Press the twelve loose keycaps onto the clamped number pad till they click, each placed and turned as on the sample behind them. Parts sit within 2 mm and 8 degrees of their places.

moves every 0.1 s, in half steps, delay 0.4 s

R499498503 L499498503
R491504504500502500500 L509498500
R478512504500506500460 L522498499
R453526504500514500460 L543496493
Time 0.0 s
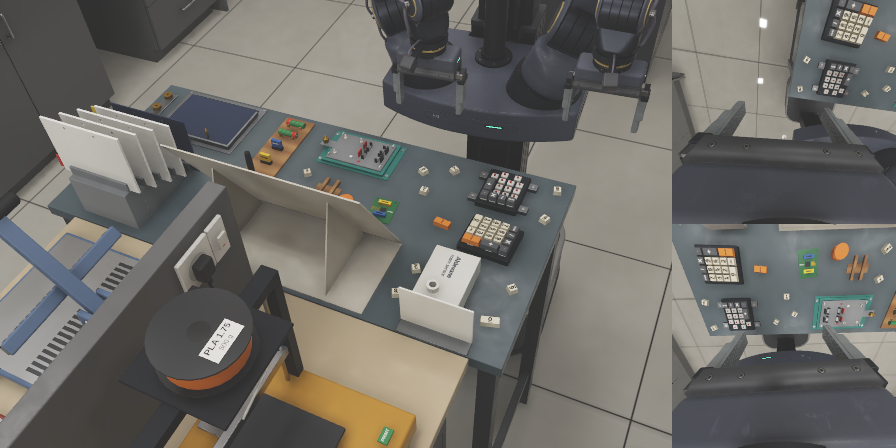C547 R523717532500600500409500541110e489636599 L598718508500600500409500541110e635634573

R430538506500520500460 L563494489
R411548508500524500460 L571494487
R404552507498526501460 L564496490
R404552507498528501500 L546496494
R402554508500528500500 L531496495
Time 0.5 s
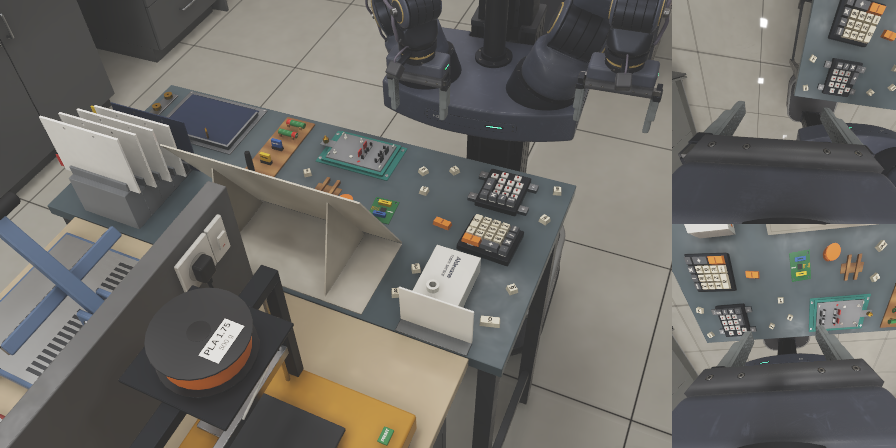C547 R514723532500600500413500550076e487637600 L607717506500600500409500541110e636634575

R402554508500526500500 L517498499
R404554507500526500500
R404552507498528501500
R404552507498528501500 L499498503
R402554508501528502500
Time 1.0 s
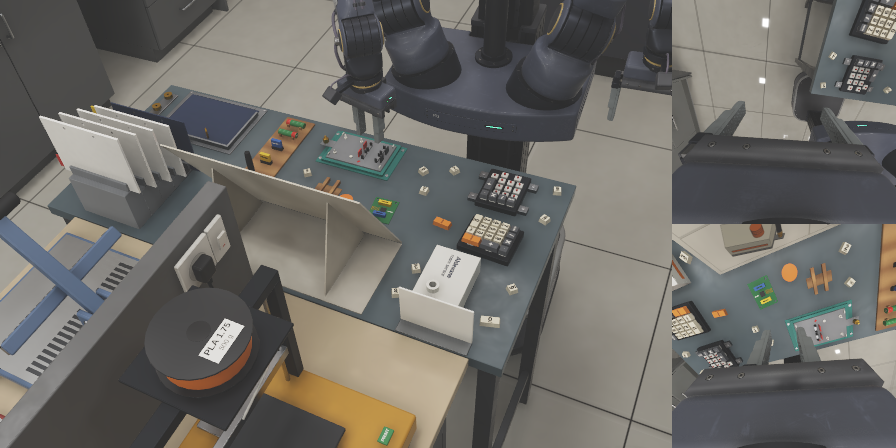C547 R487738533500600500428500570036e481639601 L619717504500600500409500541110e635634577

R404554507501528502500
R409554507500526500500
R415556506498524501500
R438554504498516501500
R469550503500508500500
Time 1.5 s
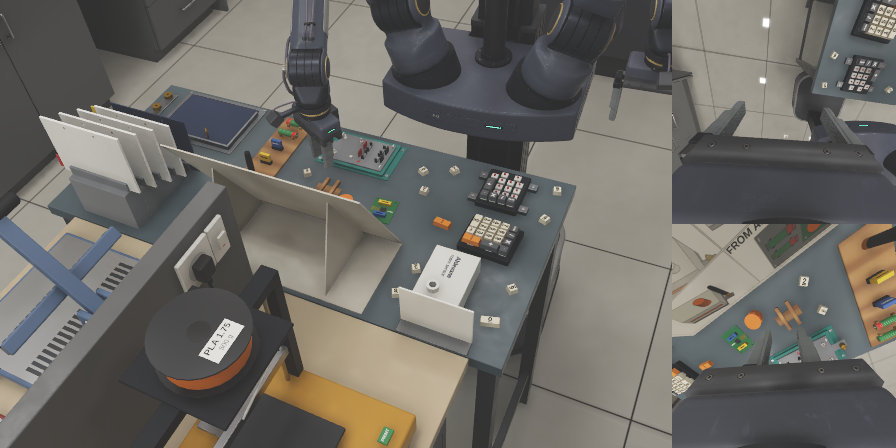C547 R461752535500600500449500586036e473645595 L619716504500600500409500541110e636634577

R490538502
R498524501499502503500
R501512502
hold
hold
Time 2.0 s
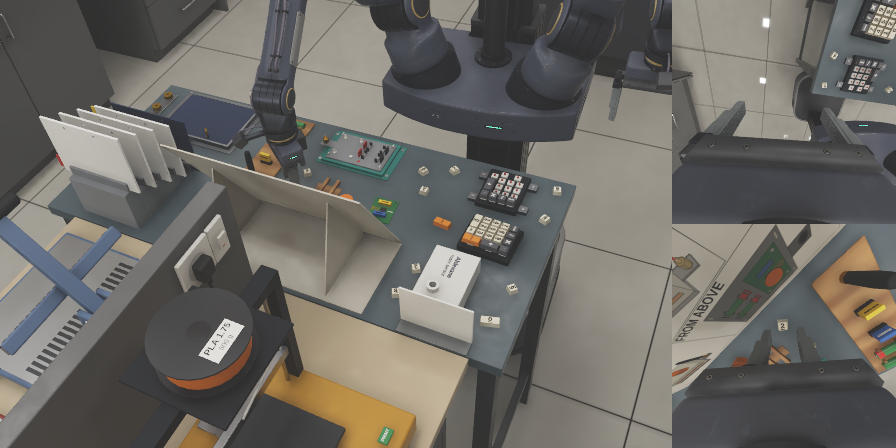C547 R447766535501600500460500592036e466653589 L618716504500600500409500541110e636634577

hold
hold
hold
R502496504 L502498504
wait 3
L489510501500492500500
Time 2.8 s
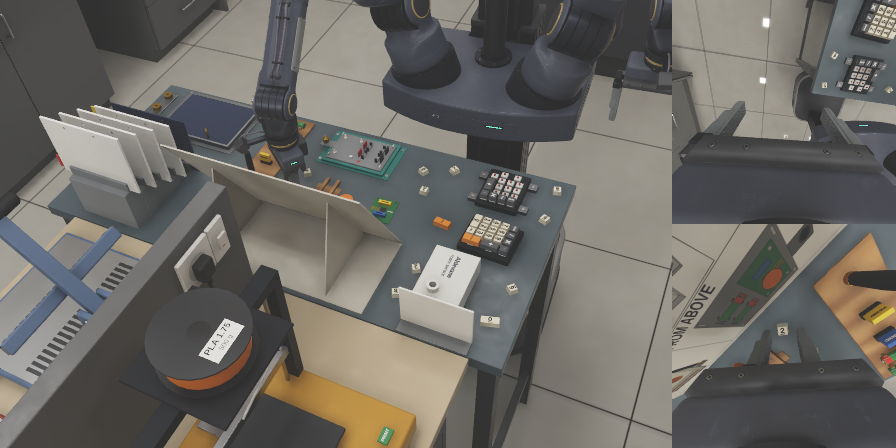C547 R447768536500600500461500592036e466654588 L618716504500600500409500541110e636634577

L476524500500480500460
L458544500500466500460
L444562497500454500460
L433572498500446500500
L428574498498442501500
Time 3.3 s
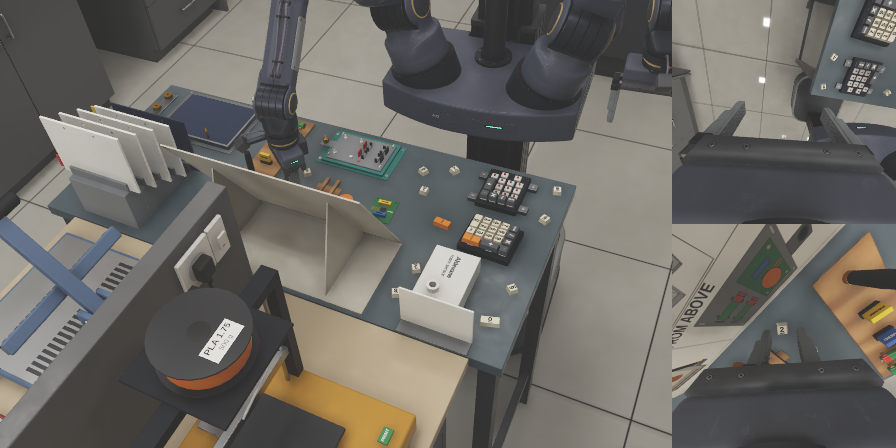C547 R448768536500600500461500592036e466654588 L617718504500600500407500537110e635634576

L429574500498440501460
L429574500498442501460
L430576497498442501466
L432574496500442500500
L435576497501444502500
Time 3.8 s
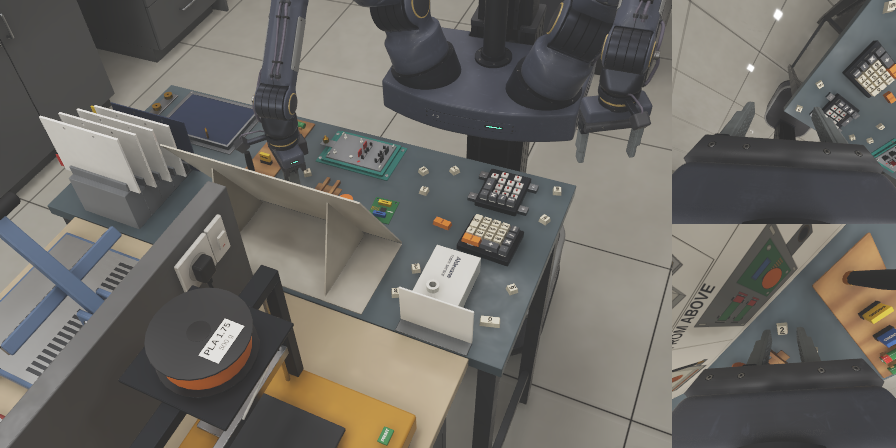C547 R448768536500600500461500592036e466654588 L598738503501600500401501486070e630635559

L442574498498452501500
L462564500498468501500
L483552501498484501500
L496536502499494503500
L501520502
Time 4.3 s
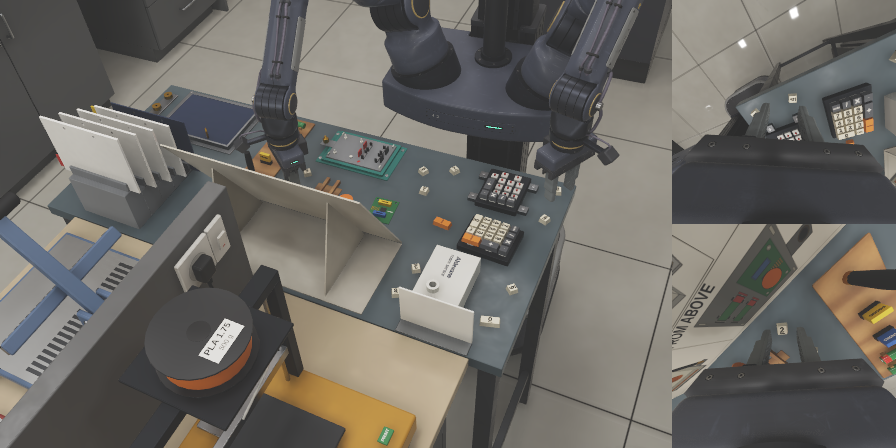C547 R448768536500600500461500592036e466654588 L581759502501600501420501440036e615640539

L501510502
L501502502
hold
hold
L502510499500500500491
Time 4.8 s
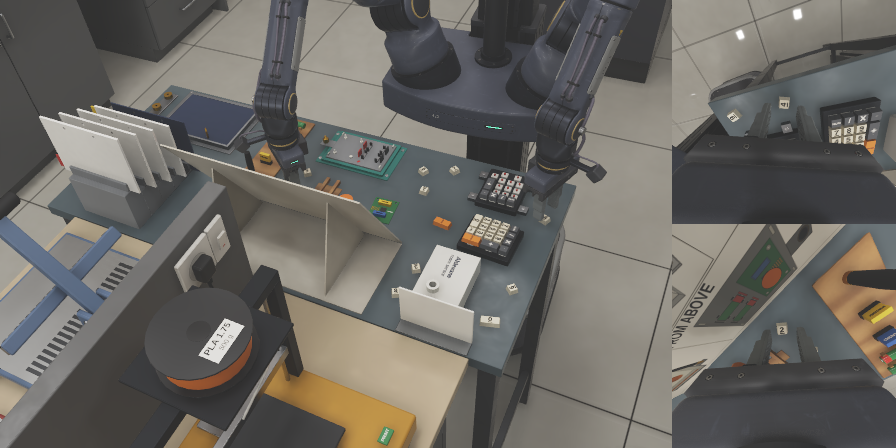C547 R448768536500600500461500592036e466654588 L578768502500600500425500434036e609644533

L502522499
L503526501
L503522501
L501512502
hold
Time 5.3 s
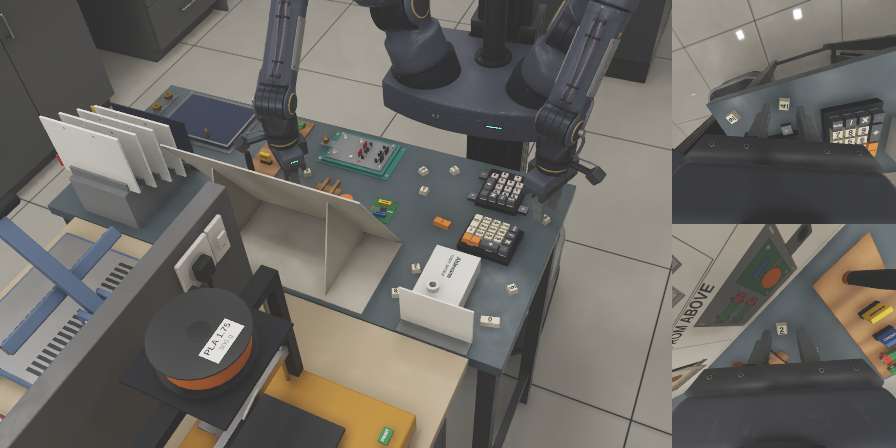C547 R448768536500600500461500592036e466654588 L578770501500600500425500434036e608645531

hold
L503498501500500500485
hold
hold
L501498502500500500493
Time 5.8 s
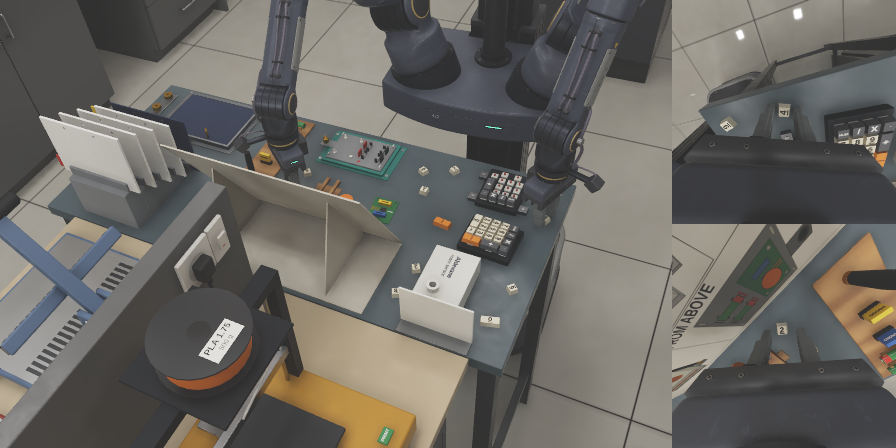C547 R448768536500600500461500592036e466654588 L578774502500600500425500434027e606647529

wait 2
L500488500
L500472500
L500448504500506500500
L499434507500516500500
L495444513500548500500
L489468518500580500500
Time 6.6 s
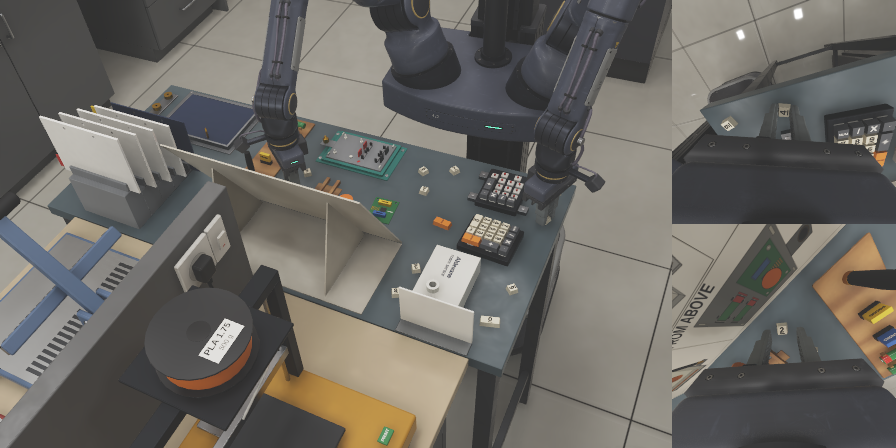C547 R447768536500600500461500592036e466654588 L578772501500600500425500434017e608645531

L488486521500594500500
L489494523500598500500
L488496526500598500500
L487498524500596500500
L487500524500598500500
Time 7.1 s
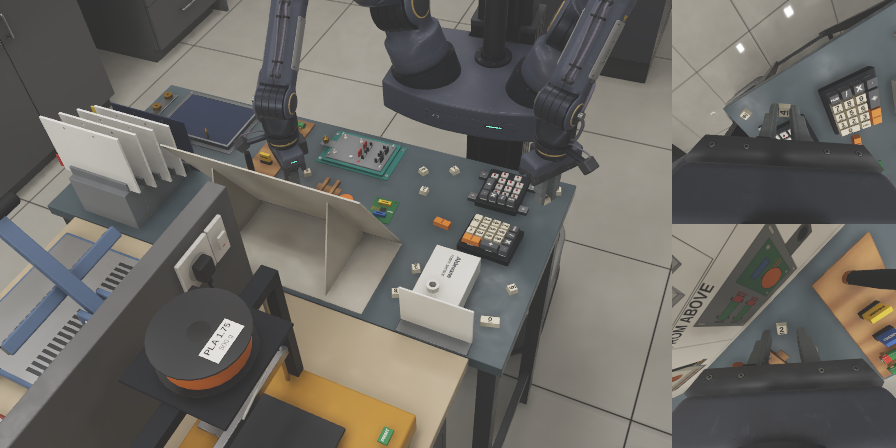C547 R448768536500600500461500592036e466654588 L576760504500600500404500472017e615641538

L489500525500598500500
L489498523500596500500
L487498524500596500500
L487502524500596500500e511512486
L489504523500596500500e512512483
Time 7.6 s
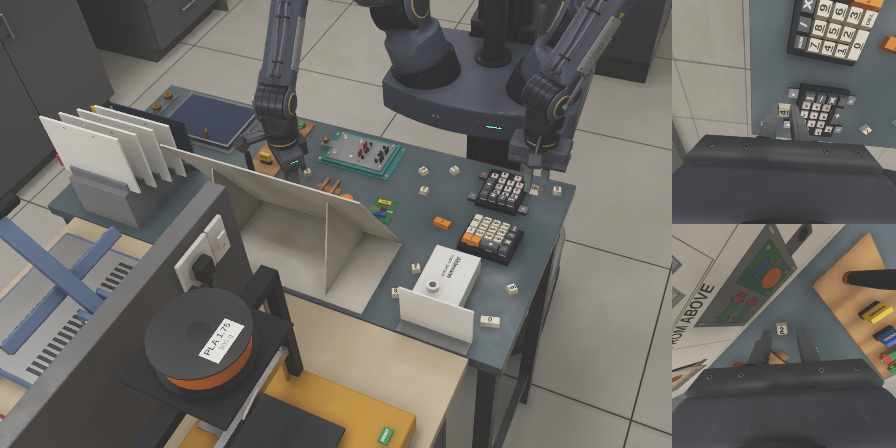C547 R448768536500600500461500592036e466654588 L573759510500600500419500559017e618642537

L489506523500596500500
L489508523500592500500
L490516518501574502500
L493522514501556502500
L497522508500530500500
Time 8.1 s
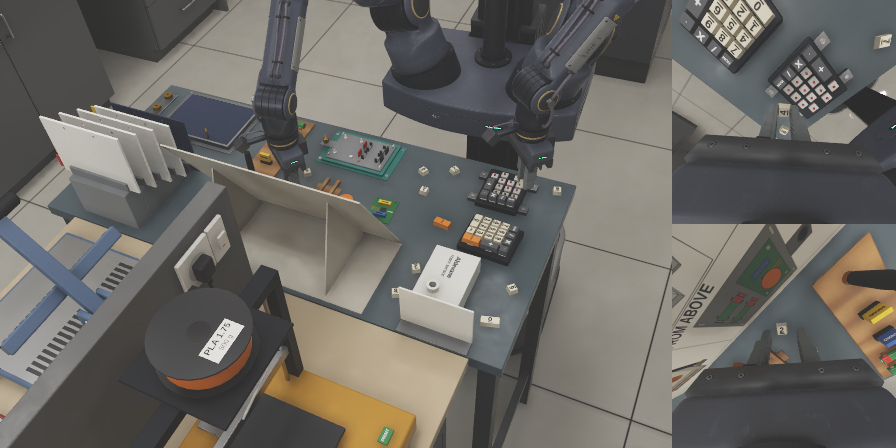C547 R448768536500600500461500592036e466654588 L569759515500600500487500599017e620644535

L500516504
L501508502500502500500
hold
hold
hold
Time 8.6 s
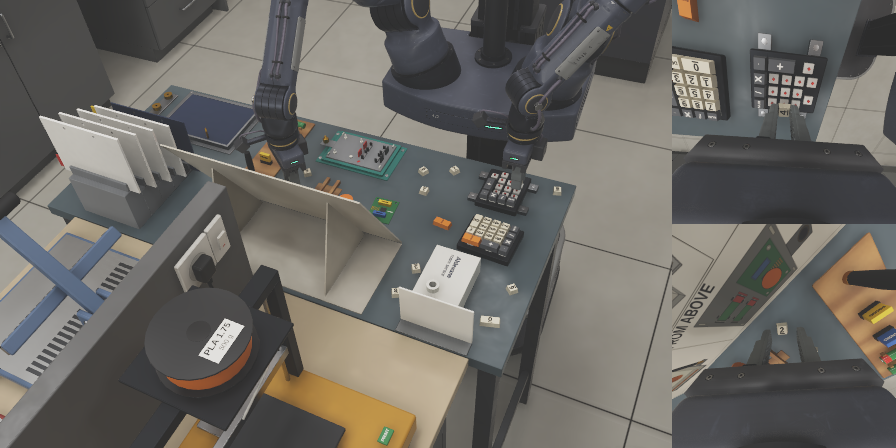C547 R448768536500600500461500592036e466654588 L567765519500600500546500589017e618647529

L501504502
L503508501500498500500
L503510501
L501508502500500500510
L501504502500500500506
hold
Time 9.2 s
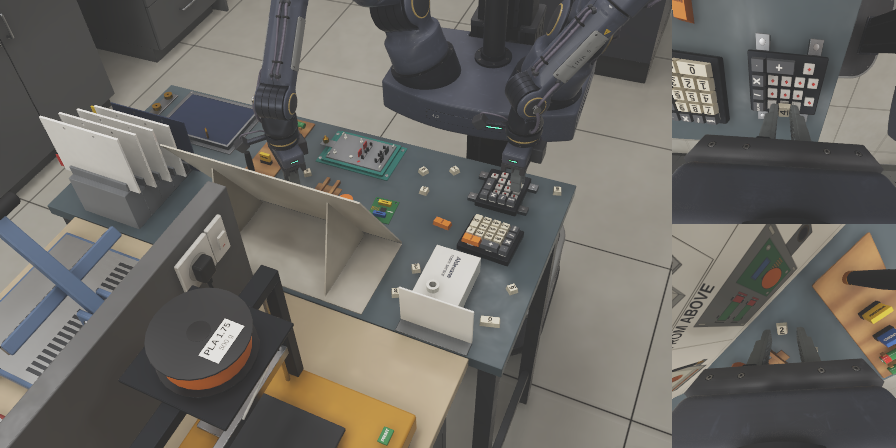C547 R448768536500600500461500592036e466654588 L567766520500600500547500588017e618648529

hold
L501498502
L501488502
L499480503498500501477
L499484503
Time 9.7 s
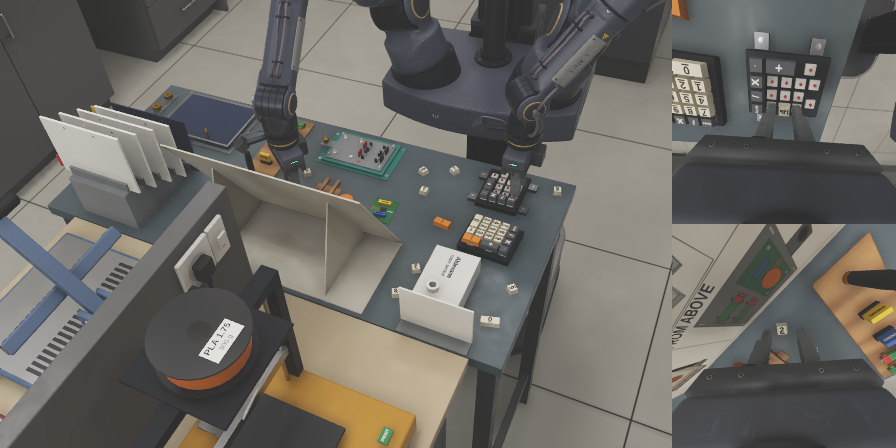C547 R448768536500600500461500592036e466654588 L567768519500600500546500589027e617649527

L501494502
hold
hold
L501510502
L501520502
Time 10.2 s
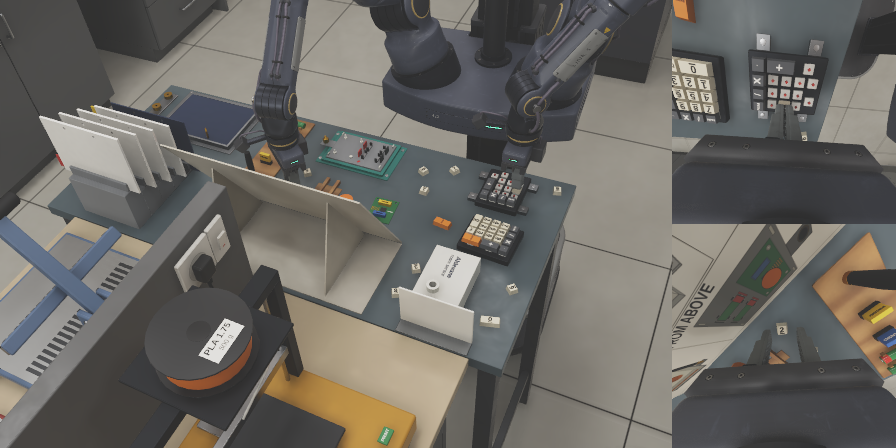C547 R448768536500600500461500592036e466654588 L567765520500600500546500589000e618647530

L501524502
L501526502
L501528502
hold
hold
